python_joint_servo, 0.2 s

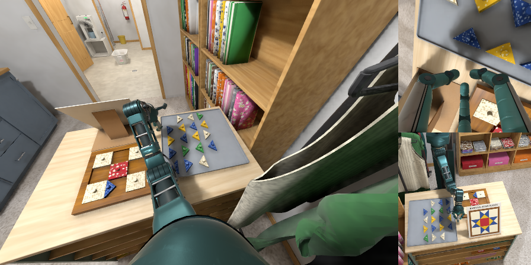R joints -28 50 85 -20 -84 -162, 640 233 915, 23 1 -97, -97 -4 -23, 23, tips 0 -20 152, 17 10 152, -17 10 152. Torso joints 525. Base. Camera 111 -1 1421, 69 -1 -72, -2 -100 0
arm.servo_j([-0.481, 0.864, 1.482, -0.353, -1.469, -2.833])
arm.gripper.move(0.023)
arm.move_thumb(0.000, -0.020, 0.152)
arm.move_index(0.017, 0.010, 0.152)
arm.move_middle(-0.017, 0.010, 0.152)
torso.move(0.525)
base.move(0.000, 0.000, 0.000)

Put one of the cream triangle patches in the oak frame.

arm.servo_j([-0.367, 0.938, 1.315, -0.280, -1.367, -2.873])
arm.gripper.move(0.024)
arm.move_middle(-0.016, 0.009, 0.152)
